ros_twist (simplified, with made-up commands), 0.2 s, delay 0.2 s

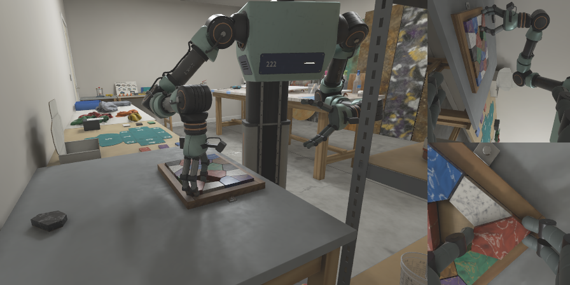R 332 -354 38, 0 0 -100, 88 -48 0, 57, tips 0 -38 146, 12 36 146, -12 36 147. L 202 29 162, 0 -99 -15, -4 -15 99, 126, tips 0 75 145, 12 -74 147, -12 -74 147. Base. Camera 948 -392 328, -95 13 -27, 14 99 -3

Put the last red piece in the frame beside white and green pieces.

right_twist: {linear: {x: 0.001, y: -0.004, z: 0.042}, angular: {x: 0.00, y: 0.00, z: 0.00}}
right_gripper: {position: 0.066}
right_thumb: {thumb_x: 0.000, thumb_y: -0.017, thumb_z: 0.001}
right_index: {index_x: 0.000, index_y: 0.016, index_z: 0.000}
right_middle: {middle_x: 0.000, middle_y: 0.016, middle_z: 0.000}
left_twist: {linear: {x: 0.000, y: 0.000, z: 0.000}, angular: {x: 0.00, y: 0.00, z: 0.00}}
left_gripper: {position: 0.126}
left_thumb: {thumb_x: 0.000, thumb_y: 0.000, thumb_z: 0.000}
left_index: {index_x: 0.000, index_y: 0.000, index_z: 0.000}
left_middle: {middle_x: 0.000, middle_y: 0.000, middle_z: 0.000}
cmd_vel: {linear: {x: 0.000, y: 0.000}, angular: {z: 0.00}}
